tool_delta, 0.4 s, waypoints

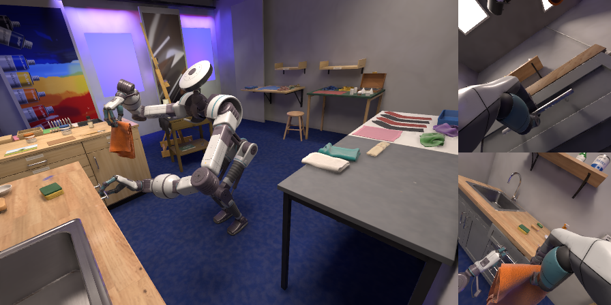R -720 306 1236, -9 98 -17, -46 -19 -87, 3, tips 15 39 153, 31 60 154, 7 65 155. L -750 613 964, -73 21 -65, 16 98 14, 0, tips 21 -50 152, 28 -65 155, 6 -64 153. Base. Camera 1407, -3 41 91, 100 8 0

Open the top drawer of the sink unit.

R501500499500500500497t510534488i498481491m500488495 L499533343500500500501t505468485i500525488m500507496 B500500500
